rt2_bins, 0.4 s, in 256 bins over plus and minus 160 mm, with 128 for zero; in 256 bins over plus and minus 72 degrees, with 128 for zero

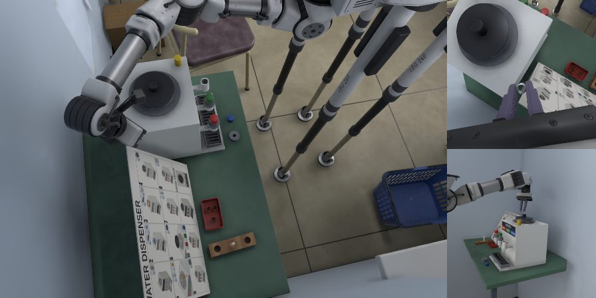R 775 175 327, -28 -21 -94, -61 79 0, 17. Base. Camera 704 558 1121, -15 -32 -94, -95 30 5

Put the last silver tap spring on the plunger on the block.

0 120 163 130 128 128 157 234 128 128 128
